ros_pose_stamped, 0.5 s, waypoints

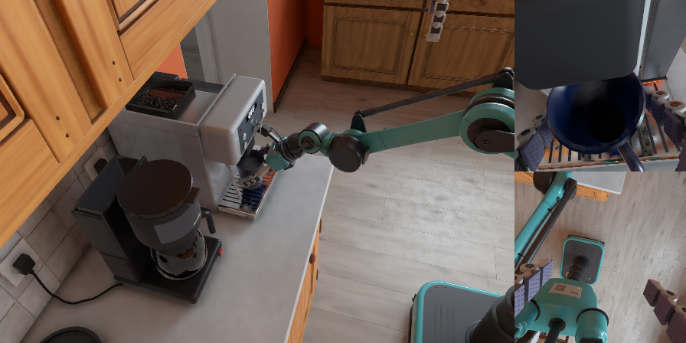R 482 -122 506, 0 0 -100, 0 -100 0, 116. L 906 16 86, 77 1 -64, 1 -100 -1, 103. Camera 559 790 952, 26 -64 -72, -95 -31 -7
right_pose: {position: {x: 0.4823, y: -0.1218, z: 0.5058}, orientation: {x: 1.000, y: 0.000, z: -0.001, w: 0.000}}
right_gripper: {position: 0.1160}
left_pose: {position: {x: 0.9063, y: 0.0158, z: 0.0856}, orientation: {x: -0.906, y: -0.002, z: -0.423, w: 0.004}}
left_gripper: {position: 0.1028}

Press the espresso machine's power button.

right_pose: {position: {x: 0.4822, y: -0.1217, z: 0.5059}, orientation: {x: 1.000, y: 0.000, z: 0.000, w: 0.000}}
left_pose: {position: {x: 0.8343, y: 0.0191, z: 0.1401}, orientation: {x: -0.901, y: 0.000, z: -0.434, w: 0.002}}
